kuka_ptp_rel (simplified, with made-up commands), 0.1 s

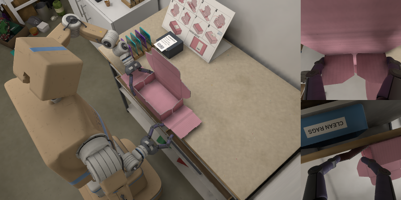R joints -9 35 -72 129 69 -12 -74, 338 -195 871, 97 12 -19, -6 95 31, 53, tips 0 -35 146, 0 34 146. L joints 87 39 -109 94 -27 21 -29, 417 89 867, 1 -74 -67, 100 0 1, 126, tips 0 91 135, 0 -71 147. Torso joints 471. Base. Camera 60 -624 1968, 25 48 -84, 79 -60 -11

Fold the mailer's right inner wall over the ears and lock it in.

R: PTP_REL {A1 1.22, A2 -0.28, A3 0.79, A4 -0.61, A5 -0.78, A6 -1.46, A7 0.64}
R: GRIP(52.9)
